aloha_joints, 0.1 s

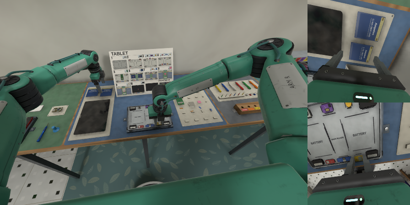R joints 100 28 -119 115 -92 64 86, 474 -89 29, 0 0 -100, 0 -100 0, 25. L joints 88 21 -99 44 96 -82 -68, 796 258 64, -1 0 -100, 100 -1 -1, 98. Torso joints 593. Base. Camera 132 -11 576, 67 -10 -74, -14 -99 0
[1.532, 0.374, -1.734, 0.767, 1.675, -1.429, -1.192, 0.89, 1.745, 0.484, -2.075, 2.014, -1.609, 1.124, 1.504, 0.23, 0.593, 0.000, 0.000, 0.000]

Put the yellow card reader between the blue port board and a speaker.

[1.532, 0.374, -1.734, 0.767, 1.675, -1.430, -1.192, 0.89, 1.735, 0.486, -2.082, 2.009, -1.621, 1.117, 1.502, 0.21, 0.593, 0.000, 0.000, 0.000]
